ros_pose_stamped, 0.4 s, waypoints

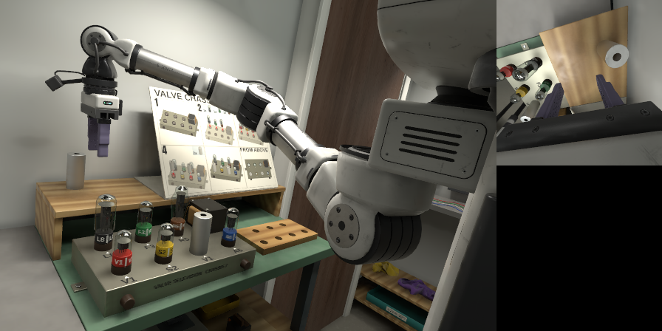R 819 101 224, -1 -3 -100, 98 -20 -1, 58. Base. Camera 142 474 385, 56 -80 -20, -79 -59 16
pose: {position: {x: 0.8186, y: 0.1007, z: 0.2237}, orientation: {x: 0.776, y: 0.631, z: -0.013, w: 0.007}}
gripper: {position: 0.0578}
base: {forward: 0.0000, left: 0.0000, turn_left: 0.000}

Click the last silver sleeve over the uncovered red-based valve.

pose: {position: {x: 0.8906, y: 0.1102, z: 0.2140}, orientation: {x: 0.776, y: 0.631, z: 0.001, w: 0.002}}
